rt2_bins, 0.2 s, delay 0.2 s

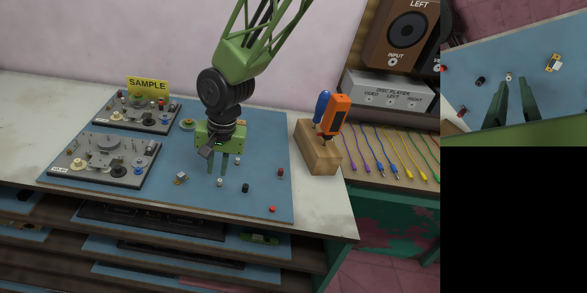R 779 94 54, 1 0 -100, 73 68 1, 22. Base. Camera 386 444 556, 58 -52 -62, -62 -78 8

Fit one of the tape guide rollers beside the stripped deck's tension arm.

0 128 127 128 128 128 128 201 128 128 128
